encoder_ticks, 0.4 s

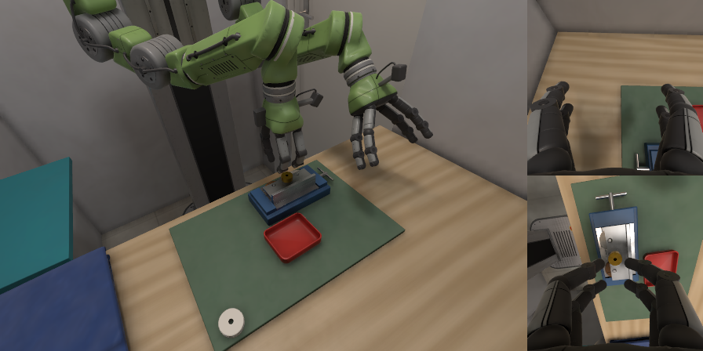R joints -30 3 59 48 125 141 160, 491 40 130, 0 0 -100, 100 -9 0, 27, tips 18 -22 146, 18 21 147, -18 21 147, -18 -21 147. L joints 3 -21 57 76 25 -79 109, 625 220 161, 71 0 -71, 0 -100 0, 126, tips 18 74 147, 18 -74 147, -18 -74 147, -18 74 147. Torso joints 745. Base. Camera 887 -195 494, -68 31 -66, 49 87 -9
1706,2077,2717,2597,3471,3654,3873,27,18,-22,146,18,21,147,-18,21,147,-18,-21,147,2084,1813,2696,2911,2329,1146,3292,126,18,74,147,18,-74,147,-18,-74,147,-18,74,147,745,0,0,2048

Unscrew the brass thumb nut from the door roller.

1698,2097,2648,2615,3513,3596,3912,18,18,-18,146,18,16,147,-18,16,147,-18,-17,147,2084,1815,2695,2910,2329,1146,3293,126,18,74,147,18,-74,147,-18,-74,147,-18,74,147,745,0,0,2048
